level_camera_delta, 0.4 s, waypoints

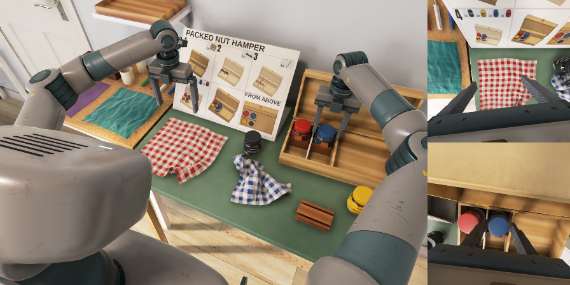R 352 709 665, 0 100 0, 91 0 -41, 68. L -163 642 753, 0 100 0, 94 0 -33, 128. Base. Camera 1569, -4 75 66, 100 5 0

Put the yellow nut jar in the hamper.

R500492500500500500500 L500500500 B500500500
